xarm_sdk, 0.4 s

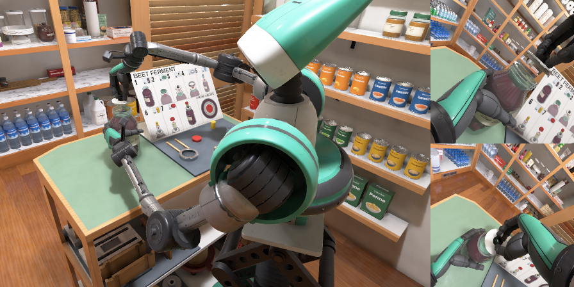R 617 -174 254, 0 0 -100, 94 -35 0, 15, tips 15 29 124, 24 61 125, 6 57 125, -10 43 56, -22 42 51. L 611 -173 123, 8 -98 -18, -100 -8 -1, 96, tips 15 10 124, 21 -117 116, 4 -112 123, -13 -113 118, -28 -109 99. Base. Camera -12 646 652, 27 -82 -51, -94 -34 6
right.set_servo_cartesian([617.5, -173.5, 253.9, 179.9, -0.2, 69.5])
right.set_gripper_position(135)
right.move_thumb(14.9, 28.6, 124.0)
right.move_index(24.1, 61.3, 125.5)
right.move_middle(6.1, 56.5, 124.9)
right.move_ring(-10.4, 43.1, 55.6)
right.move_little(-22.1, 42.1, 51.0)
left.set_servo_cartesian([610.5, -173.0, 122.7, -176.9, -79.3, -88.2])
left.set_gripper_position(850)
left.move_thumb(14.7, 10.2, 123.5)
left.move_index(20.9, -116.7, 116.5)
left.move_middle(4.0, -112.0, 122.9)
left.move_ring(-12.7, -112.8, 118.1)
left.move_little(-27.8, -108.5, 99.2)
base.move(0.0, 0.0, 0.0)

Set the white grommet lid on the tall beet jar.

right.set_servo_cartesian([619.3, -171.4, 228.6, 180.0, -0.2, 69.5])
right.set_gripper_position(6)
right.move_thumb(15.8, 38.0, 121.6)
right.move_index(23.4, 54.9, 123.4)
right.move_middle(5.8, 52.5, 122.8)
right.move_ring(-10.2, 42.6, 55.8)
right.move_little(-21.5, 41.5, 51.2)
left.set_servo_cartesian([609.8, -174.7, 122.6, -178.4, -79.3, -87.0])
left.set_gripper_position(839)
left.move_thumb(15.7, 4.2, 125.6)
left.move_index(20.9, -115.4, 117.1)
left.move_middle(3.9, -105.2, 124.2)
left.move_ring(-12.6, -109.4, 119.2)
left.move_little(-27.4, -107.0, 100.2)
base.move(0.0, 0.1, 0.0)
